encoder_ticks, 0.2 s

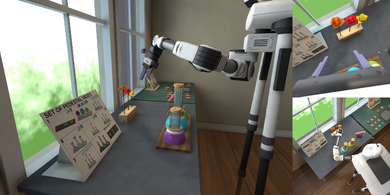R joints -72 100 74 111 -89 -82 139, 760 110 1107, 42 -1 -91, -2 -100 0, 75. Torso joints 678. Base. Camera 297 1051 1255, 42 -87 -26, -90 -43 0
1231,3188,2887,3315,1035,1114,3630,75,678,0,0,2048

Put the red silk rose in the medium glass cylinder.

1230,3189,2885,3318,1034,1113,3628,75,678,39,9,2049
